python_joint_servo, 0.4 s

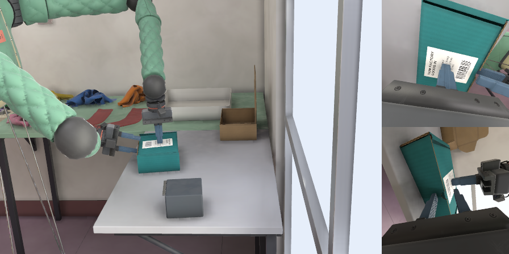R joints 56 25 -114 118 -29 -97 17, 579 41 70, 96 9 -27, 27 2 96, 40. L joints 94 26 -127 108 79 -55 0, 668 51 81, 2 0 -100, -100 -10 -2, 0. Torso joints 804. Base. Camera 861 -1735 736, -4 95 -32, 100 2 -5
right.servo_j([0.985, 0.439, -1.994, 2.066, -0.512, -1.686, 0.300])
right.gripper.move(0.040)
left.servo_j([1.636, 0.450, -2.216, 1.880, 1.384, -0.967, 0.004])
left.gripper.move(0.000)
torso.move(0.804)
base.move(0.000, 0.000, 0.000)

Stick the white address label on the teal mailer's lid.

right.servo_j([0.985, 0.439, -1.994, 2.060, -0.515, -1.682, 0.303])
left.servo_j([1.585, 0.481, -2.170, 1.962, 1.319, -1.029, 0.073])
left.gripper.move(0.001)
